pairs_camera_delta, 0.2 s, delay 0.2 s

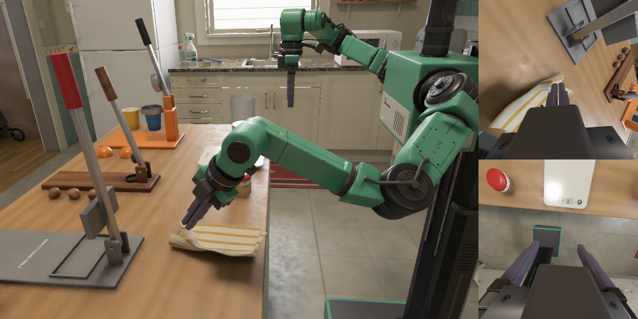R 160 -188 1069, 3 91 41, 10 -41 91, 80. L -105 131 715, -50 68 53, -65 -70 30, 2. Camera 485, -2 -91 -41

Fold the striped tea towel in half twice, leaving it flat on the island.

R: position x=+0 y=+0 z=+1 rotation rx=-0.1 ry=+0.0 rz=+0.0 | L: position x=-28 y=+2 z=+31 rotation rx=+4.9 ry=-20.9 rz=-15.3 grip=-2
